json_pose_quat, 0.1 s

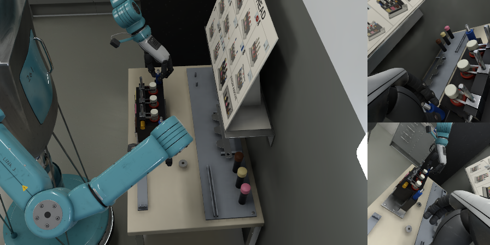R 485 -234 222, 0 0 -100, 19 98 0, 53, tips 15 12 124, 24 81 125, 6 81 125. L 469 123 154, -1 -4 -100, -88 48 -1, 10, tips 14 -33 124, 25 -57 126, 6 -60 126. Base. Camera 447 -846 1075, 7 64 -77, 100 -9 2
{"right": {"position": [0.485, -0.234, 0.222], "rotation": [0.001, -0.094, -0.996, 0.000], "gripper": 0.053, "thumb": [0.015, 0.012, 0.124], "index": [0.024, 0.081, 0.125], "middle": [0.006, 0.081, 0.125]}, "left": {"position": [0.469, 0.123, 0.154], "rotation": [0.012, 0.511, -0.859, 0.015], "gripper": 0.010, "thumb": [0.014, -0.033, 0.124], "index": [0.025, -0.057, 0.126], "middle": [0.006, -0.060, 0.126]}, "base": [0.000, 0.000, 0.000]}

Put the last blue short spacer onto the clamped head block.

{"right": {"gripper": 0.054}, "left": {"position": [0.469, 0.123, 0.153], "rotation": [0.012, 0.512, -0.859, 0.014], "gripper": 0.013, "thumb": [0.015, -0.031, 0.124], "index": [0.024, -0.059, 0.126], "middle": [0.006, -0.062, 0.125]}}
